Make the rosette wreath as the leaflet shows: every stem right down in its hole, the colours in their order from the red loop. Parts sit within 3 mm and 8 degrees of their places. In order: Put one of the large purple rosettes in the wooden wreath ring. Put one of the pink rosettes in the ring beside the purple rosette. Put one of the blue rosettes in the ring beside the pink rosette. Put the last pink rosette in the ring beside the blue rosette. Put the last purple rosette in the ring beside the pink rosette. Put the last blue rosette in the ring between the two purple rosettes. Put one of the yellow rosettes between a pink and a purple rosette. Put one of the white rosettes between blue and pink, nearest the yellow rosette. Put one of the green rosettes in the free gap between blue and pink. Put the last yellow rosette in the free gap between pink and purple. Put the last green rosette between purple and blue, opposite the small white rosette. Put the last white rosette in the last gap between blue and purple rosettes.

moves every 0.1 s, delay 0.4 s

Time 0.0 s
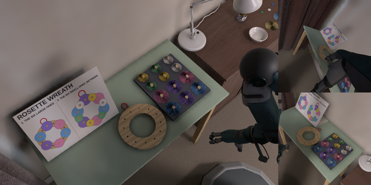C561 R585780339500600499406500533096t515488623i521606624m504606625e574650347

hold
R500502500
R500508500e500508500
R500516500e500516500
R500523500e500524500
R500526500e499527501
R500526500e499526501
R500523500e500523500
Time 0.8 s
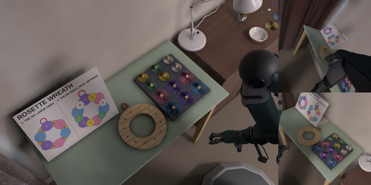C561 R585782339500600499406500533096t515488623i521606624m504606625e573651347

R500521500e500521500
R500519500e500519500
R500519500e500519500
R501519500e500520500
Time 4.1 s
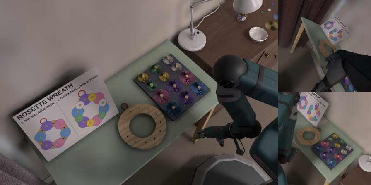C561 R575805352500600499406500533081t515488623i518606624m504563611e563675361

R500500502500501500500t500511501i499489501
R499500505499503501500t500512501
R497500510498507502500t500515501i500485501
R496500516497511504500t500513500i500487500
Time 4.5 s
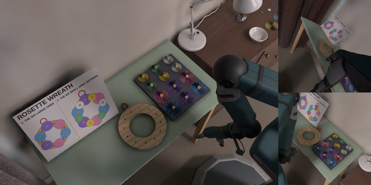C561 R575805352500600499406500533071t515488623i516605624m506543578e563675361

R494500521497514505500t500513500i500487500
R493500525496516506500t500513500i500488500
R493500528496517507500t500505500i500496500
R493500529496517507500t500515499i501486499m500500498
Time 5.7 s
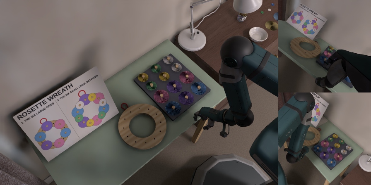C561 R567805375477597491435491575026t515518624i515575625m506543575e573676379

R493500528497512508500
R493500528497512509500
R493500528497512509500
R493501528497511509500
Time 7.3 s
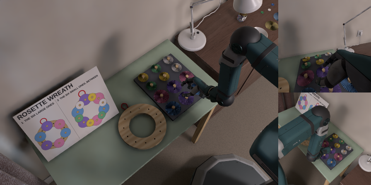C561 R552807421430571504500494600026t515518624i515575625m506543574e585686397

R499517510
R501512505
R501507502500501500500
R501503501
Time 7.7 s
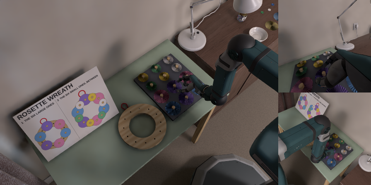C561 R548816431422561509511498599026t515518624i515575625m506543574e587698399

hold
R500500500500500500500
R500500500t500501500i500499500
R499501502t500505500i500495500
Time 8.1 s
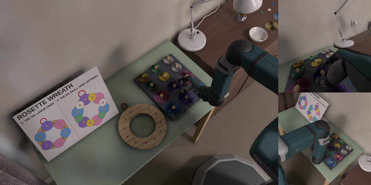C561 R548821434420559511513500599026t515518624i515575625m506543574e588705400

R498504506
R496507508i500495500
R496510509500500500500t500503500i500495500
R497510507t500503500
R499508504t500503500
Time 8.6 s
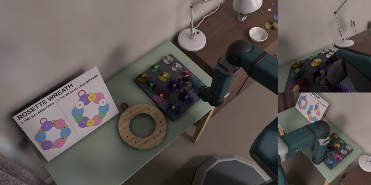C561 R547822435420559511514500599024t515520624i515574625m506543574e588705400

R500505502t500503500i500496499
R501502500500500500500t500511498i501487497m500500497
Rt500503499i500495499m500500499
Rt500509498i501491498m500500498
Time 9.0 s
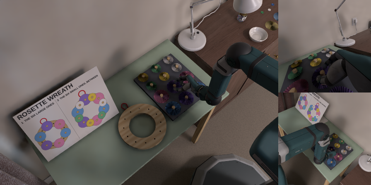C561 R546825438420559511514500599016t516524624i515568626m506543574e588709400

Rt499495501i499508501m500500502
Ri499509502
Rt500493502i499510502
Rt500503501i500498501
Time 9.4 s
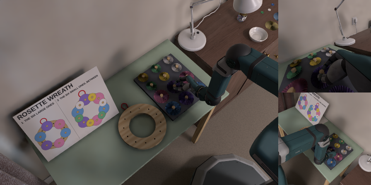C561 R546827438420559512514500599005t516531623i516560624m506543572e589710399

R500499500t500506500i500494500
R500498500t500508500i500493500
Rt500507500i500493500
Rt500505500i501493500
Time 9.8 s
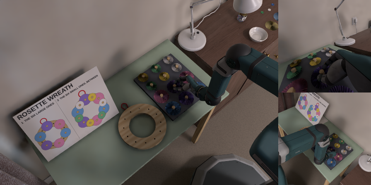C561 R546826438420559512514500599014t515527624i515568626m506543574e589710399

Rt500502499i500496499
R500499500t500506497i501493497m500500499
R500495500t501511496i502489496m500500497
R500490500t501514496i502488496
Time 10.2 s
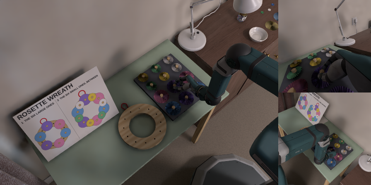C561 R546826438420559512514500599005t515533625i515562626m506543574e589710400

R500484500m500500497
R498480500m500500497
R494478497500499500500t502512496i502488496m500500497
R488479493500497500500m500500497
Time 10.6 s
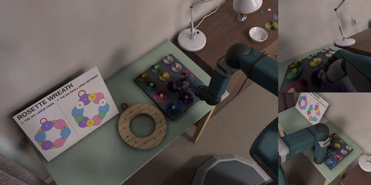C561 R546825438420559512514500599003t515533624i516560626m506544573e589709400

R479483487500495500500
R470489482500493500500m500500497
R462494477500491500500
R457498474500490500500
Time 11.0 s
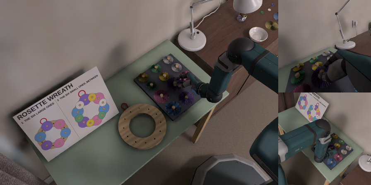C561 R545817438420559511514500599003t515534624i516560626m506544570e588701400

R455500472500490501500m500500497
R455500472500490501500
R455500472500490500500
R455500472500490500500m500501498
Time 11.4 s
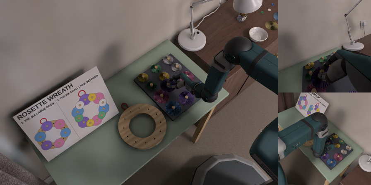C561 R533812431419559504504500600003t515534624i516560626m506544567e582696395

R455500471500491500500
R456502472500491500500
R458506474500492500500
R462510476500493500500
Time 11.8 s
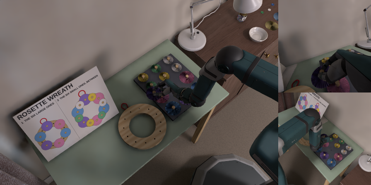C561 R515812419419559492490499600003t515534624i516560626m507544564e574697386

R470512481500495500500
R480513487500496500500
R490511493
R497507498
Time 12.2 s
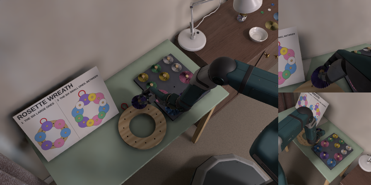C561 R496814407421559482477499597003t515534624i516560626m507545562e568701377

R500504500
hold
hold
hold
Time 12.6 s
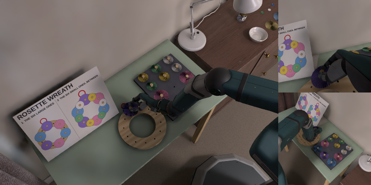C561 R487819401422559477472499596003t515534624i516560626m507545562e566709372

hold
R501502500
R501505500
R501506500
R500506500
R500505500
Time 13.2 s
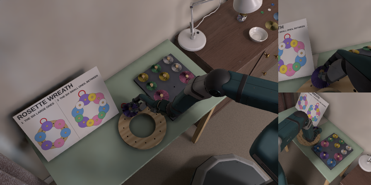C561 R487820401422559477472499596003t515534624i516560626m507545562e566710372

R501506500
R501506501
R500506501
R500505500
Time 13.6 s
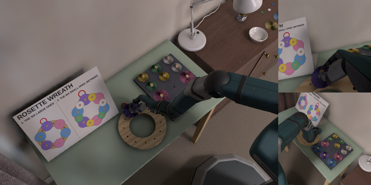C561 R487822401422559477472499596003t515534624i516560626m507545562e566712371

R500505500
R500504500
hold
hold
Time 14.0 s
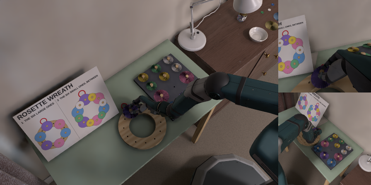C561 R487825401422559478472499596003t515534624i516560626m507545562e567715371

Rt501511497
Rt501505498i501494498
R500499500t500499500i500501500
R500495500t500498500i500502500
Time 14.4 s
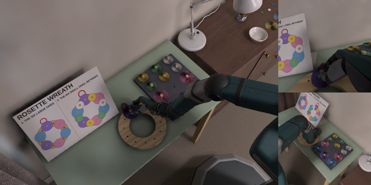C561 R487826401422559477472499596003t516534624i516560626m507545562e567717371

R501491500t500496500i499504500
R505487502500501500500t500489500i500511500m500499503
R511484504t500485500i500514499m500499504
R520483509500503500500t500489500m500499508
R530486512500504500500i500505500m500499507
R539492516500506500500m500500506
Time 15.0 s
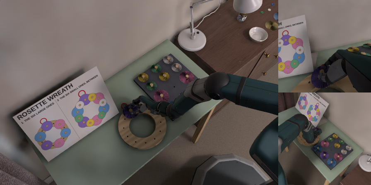C561 R487824401422559478472499596008t515531624i515563626m507545562e567714371

R544496518500507500500m500500504
R547499520500508500500
R547500520500508500500m500500502
R546503519499508499500
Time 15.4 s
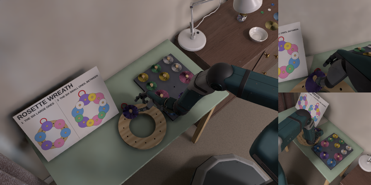C561 R497818405421559482477499597026t515519624i516576625m507543571e567705375

R542504517499508499500
R534506514500507500500
R525508510500505500500
R514508506500503500500
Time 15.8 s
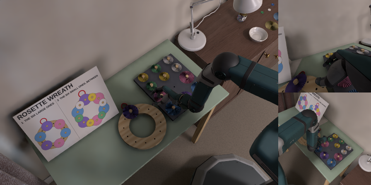C561 R517817414420559491488499599026t515518624i516576626m507543574e572701383

R506506503
R501503502
R500501501
hold
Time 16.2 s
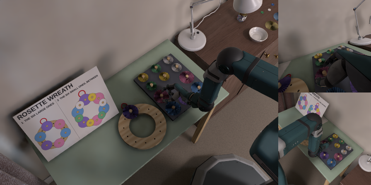C561 R530820419420559497496500600026t515518624i516576626m507543574e577703389

hold
R498503503t500505500i500494500
R495506506
R494509508i500494500
R494510508t500504500i500495500
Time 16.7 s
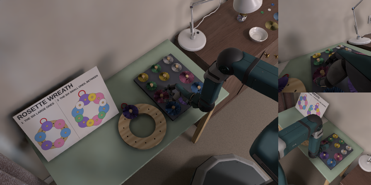C561 R530821420420559498497500600026t515518624i516576626m507543574e578704390

R497509506500500500500t500504500
R499507503
R500504502t500503500i500495499m500500499
Ri499500500m499500500
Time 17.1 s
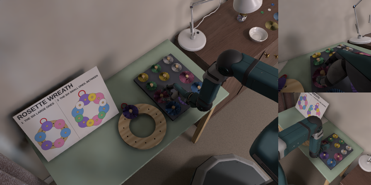C561 R528824422420559498497500600019t515523624i516570626m507543574e578707390

hold
hold
Rt499505500i500494500
hold
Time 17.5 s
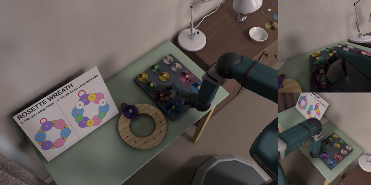C561 R527826423420559498498500600013t516526624i516565625m507543574e579710390

Ri501493500
Rt500505500i501493500
Rt501500500i500498500
Rt501505499i501494498m501500499
Rt501509497i501490496m501500497
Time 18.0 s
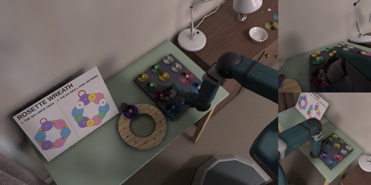C561 R527826424420560498498500600006t515531624i515561626m506543574e579710390

Rt501512496i502488495
Rt501512496i502489496m500500497
Rt501513496i502488496m500500497
R500499500m500500497
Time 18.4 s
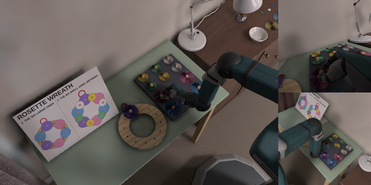C561 R527826424420560498498500600005t515531625i516559626m506543574e579710390

R500496500m500500497
R500491500
R500485500m500500497
R500480499
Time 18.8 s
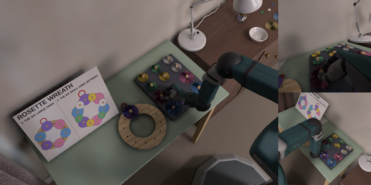C561 R527826424420560498498500600004t515532624i516558625m507544570e579710390

R497478496500499500500
R492479492500498500500m500500497
R484484484500496500500
R477490477500494500500
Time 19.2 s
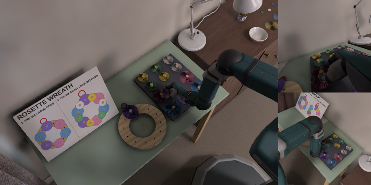C561 R527822423420560498498500600004t515532624i516558625m507544567e578706390

R471500471500492500500m500501499
R469508469500491500500
R475513473500493500500
R482513480500495501500
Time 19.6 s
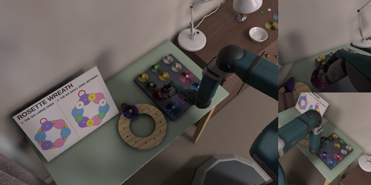C561 R523814419420560495493500600004t515532624i516558625m507544564e576698389

R490511489500497501500
R495508495
R499504499
hold
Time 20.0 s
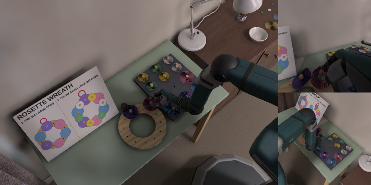C561 R512818407421560486482500598004t515532624i516558625m507545563e570701381

hold
R500500500
R500501500
R500503500
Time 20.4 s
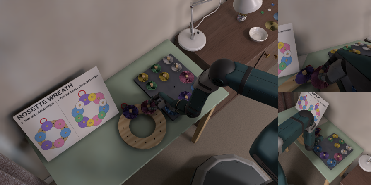C561 R510820405421559485481499598004t515532624i516558625m507545563e569705379

R501504501
R501505501
R500505500
R500506500
R501506500
